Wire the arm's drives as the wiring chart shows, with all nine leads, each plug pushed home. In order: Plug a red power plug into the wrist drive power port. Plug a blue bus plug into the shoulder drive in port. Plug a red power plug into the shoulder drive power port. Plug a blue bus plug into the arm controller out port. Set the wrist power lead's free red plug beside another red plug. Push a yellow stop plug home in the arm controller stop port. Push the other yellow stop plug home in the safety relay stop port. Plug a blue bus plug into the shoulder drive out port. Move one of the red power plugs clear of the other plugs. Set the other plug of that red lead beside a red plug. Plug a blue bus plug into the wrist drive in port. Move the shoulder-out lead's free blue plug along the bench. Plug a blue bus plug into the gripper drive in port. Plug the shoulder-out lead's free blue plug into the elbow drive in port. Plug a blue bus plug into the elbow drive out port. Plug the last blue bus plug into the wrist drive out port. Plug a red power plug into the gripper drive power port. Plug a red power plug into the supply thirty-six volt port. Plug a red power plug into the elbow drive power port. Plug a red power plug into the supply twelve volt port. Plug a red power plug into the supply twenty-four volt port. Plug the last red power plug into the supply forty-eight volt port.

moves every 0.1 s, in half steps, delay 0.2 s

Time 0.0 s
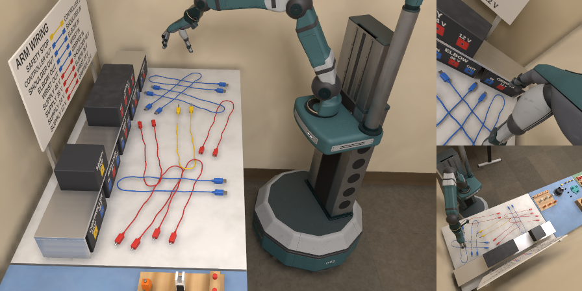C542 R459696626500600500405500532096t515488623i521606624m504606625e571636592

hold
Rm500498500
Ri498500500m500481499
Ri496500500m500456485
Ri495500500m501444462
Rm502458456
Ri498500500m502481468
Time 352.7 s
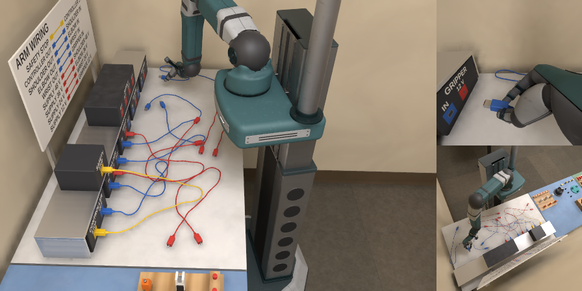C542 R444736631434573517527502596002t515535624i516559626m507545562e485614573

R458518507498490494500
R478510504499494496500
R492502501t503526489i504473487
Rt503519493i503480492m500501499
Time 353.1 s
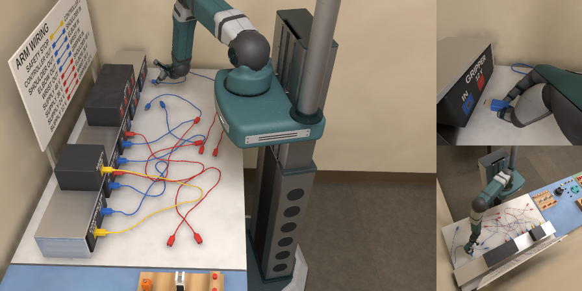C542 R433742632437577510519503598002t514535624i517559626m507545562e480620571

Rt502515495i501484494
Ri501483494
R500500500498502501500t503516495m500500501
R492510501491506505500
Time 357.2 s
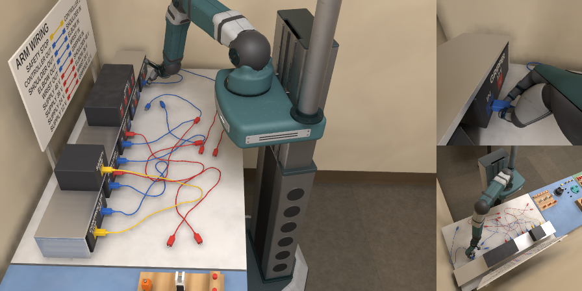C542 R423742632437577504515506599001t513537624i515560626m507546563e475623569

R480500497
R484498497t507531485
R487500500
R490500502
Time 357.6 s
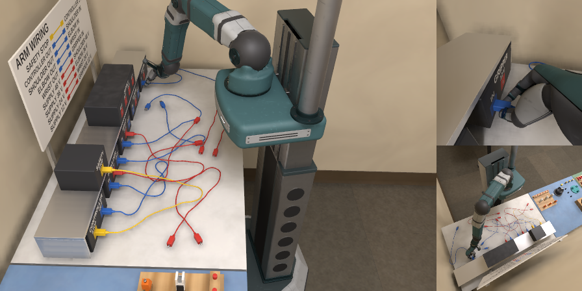C542 R422742632436577504514507599001t512537623i515561626m507546563e475623569

R494500500
R494500500
R494500500500500500500
hold
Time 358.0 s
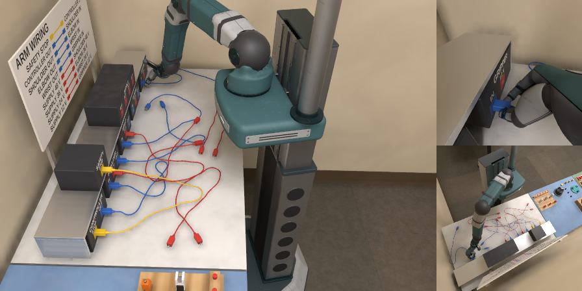C542 R422742632437577504514506599001t512537624i516560626m507546563e475623569

hold
R500500500
hold
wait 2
Rt503520493i503479492
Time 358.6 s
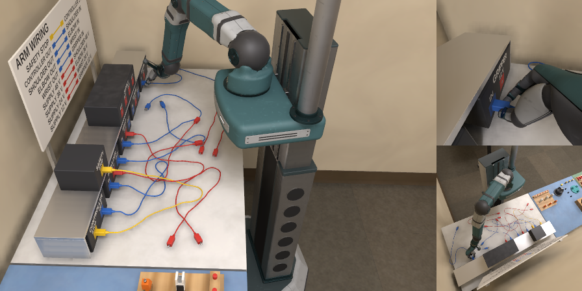C542 R422743632437577504515506599002t513536624i516560626m507546563e475623569

R497500499t500504499i500496499
Rt500498500i500502500
Rt500497500i500504500
Rt501492500i500507500m500500502
Rt502489500i500510500m500498506
Rt502491500i500506500m500499504
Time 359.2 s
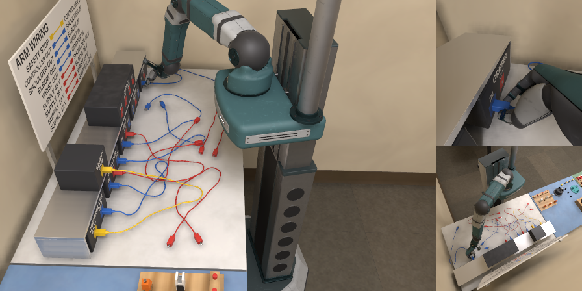C542 R422742632437577504515506599006t513533624i515563626m507546563e475623569

Rt502496500i500502500m500499507
Rm500500506
hold
R511496500500502500500
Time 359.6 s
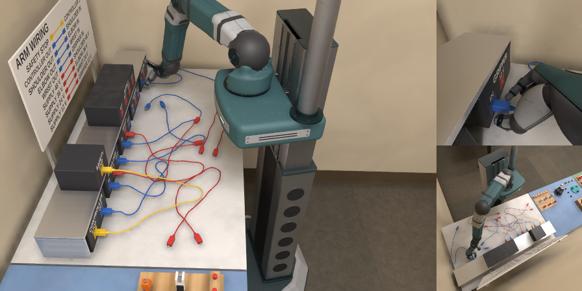C542 R422743632437577504515506599019t515524624i515571626m507544568e475623569

R535486498500506500500m500500502
R556472490501508502500
R568460476503510503500
R569458454505510507500
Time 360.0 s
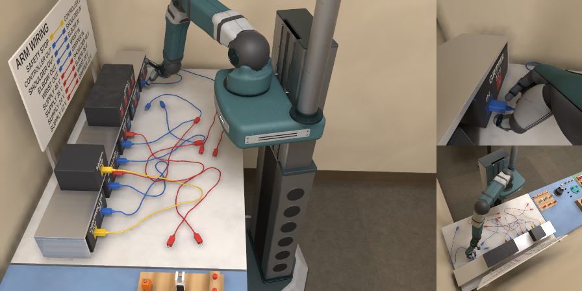C542 R425741632437577505516507598018t515524624i515570626m507544573e476621570

R566476429507510512500
R560494413507508514500
R558504407508508516500
R558506407510508516500
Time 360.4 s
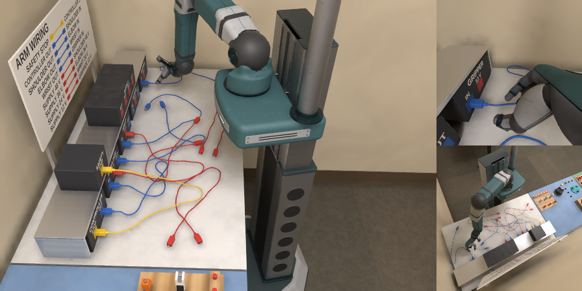C542 R440734623433573513523504597018t515524624i515570626m507544574e481611570

R555506410510508516500
R547504419508506516500
R538504433507506512500
R525504453505504509500
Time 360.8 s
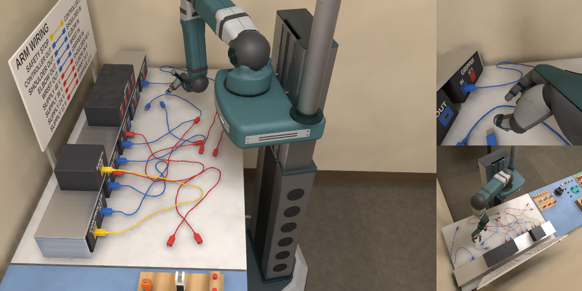C542 R452734605427565521529501596018t515524624i515570626m507544574e481614571

R512502474
hold
hold
hold
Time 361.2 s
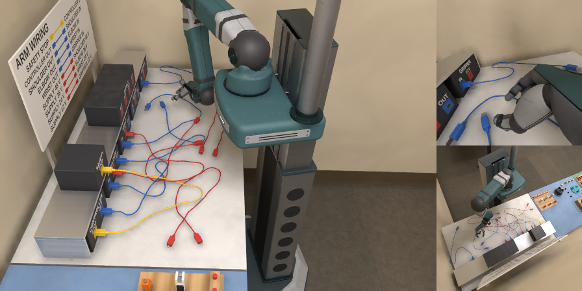C542 R459734595423559525531500595018t515524624i515570626m507544574e481620572

hold
hold
R498502501
hold
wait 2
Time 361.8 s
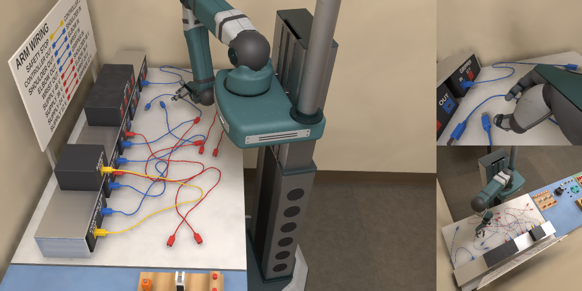C542 R458734595423559525531500595018t515524624i515570626m507544574e481620572

R482512502500496500500t500494500i500505499
R462524507500492500500
R452530509498492501500i500505500
R452530509498492501500
R464536507500494500500
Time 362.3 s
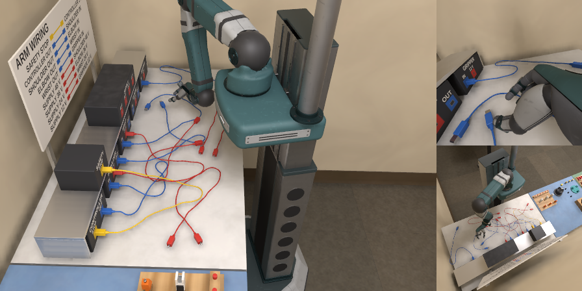C542 R454737595422559523528500596023t515520624i515573625m507544574e479623571

R474540505500494500500
R485540501
R494532500
R496518499
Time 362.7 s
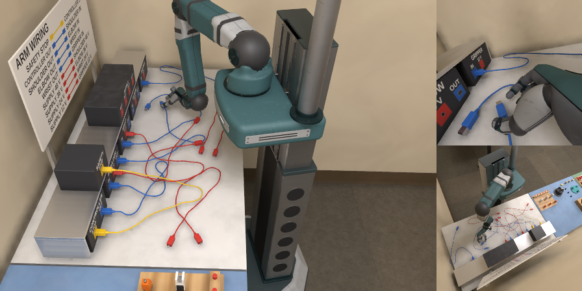C542 R446745597421558519524500597027t515518624i515576626m507544574e475629570

R492506496500498500500
R487502494500496500500
R480500492499494498500
R478500491499494498500t499500500
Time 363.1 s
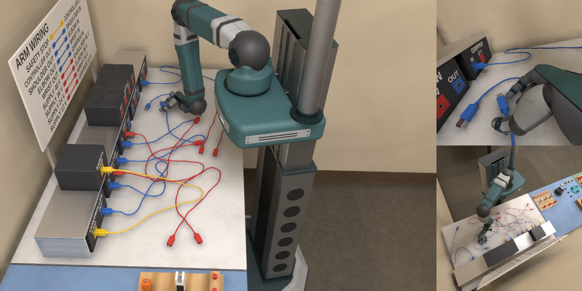C542 R444749596421558518523500597027t516518624i516576626m507544574e474633569

R480502490500494500500i499499499
R487502494t498499500
hold
R497500499i499499500
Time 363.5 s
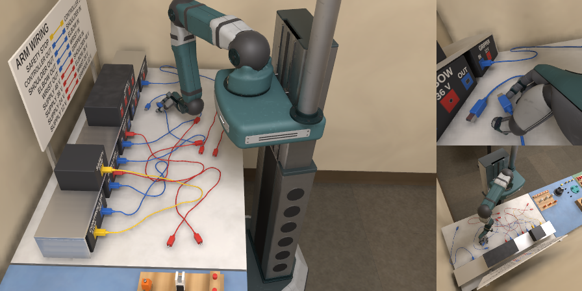C542 R440749595420559515519500598026t516519624i516576625m507544574e472633567

hold
hold
hold
R499502503t499504500i500495500
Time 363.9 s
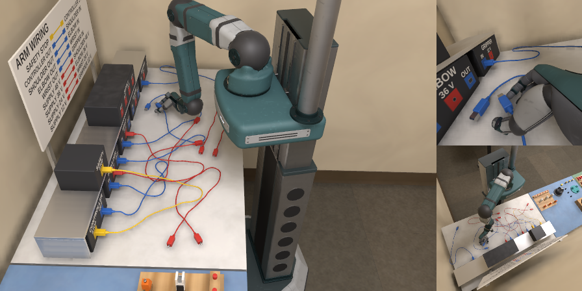C542 R440749594420558515518500598026t515519624i515576625m507544574e471633567

R497502503
R496502506
R496502506t499504500i500496500
Rt499504500i500496500
R497502503t499504500
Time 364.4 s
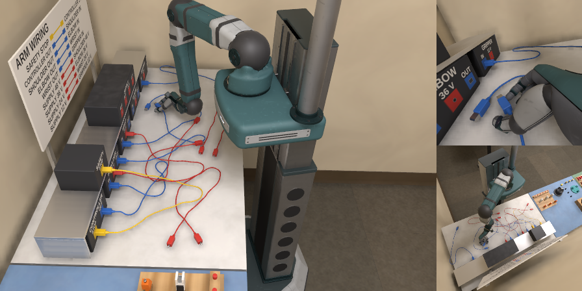C542 R439749595420558515518500598022t516521624i515572625m507544574e471633567

Rt499504500i500496500
Rt499504500i500496500
Rt499505500i500496500
Rt499505500i500496500
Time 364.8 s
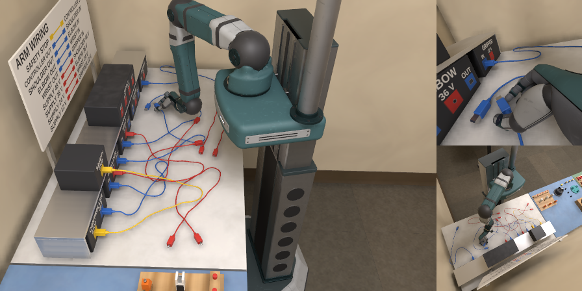C542 R438749595420558515518500598016t516525624i515568625m507544574e471633567

Rt499505500i500495500
Rt499500500i500495500
Rt499505498i500495498
Rt500519494i502483494m500500497
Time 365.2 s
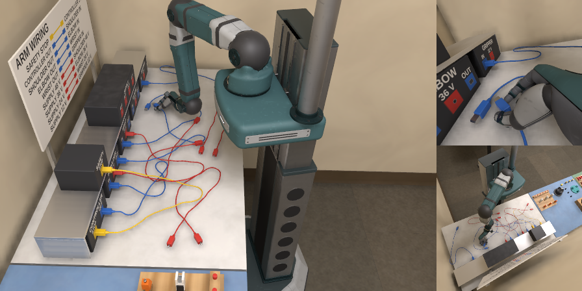C542 R438749595420558515518500598010t516529625i516565626m507544574e471633567

Rt502531488i505473488
Rt502529488m500500497
Rt502528488i505473488m500500497
Rt501520492i504480492m500500497
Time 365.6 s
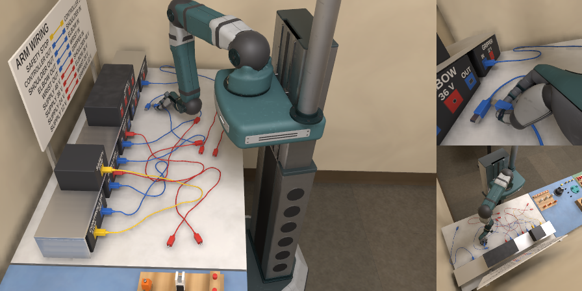C542 R438749595420558515518500598003t516534624i516560624m507544572e471633567

Rt501516494i503483494m500500497
Rt501515495i502484494m500500497
Rt500511496i500487495m500500497
R502498499m500500497
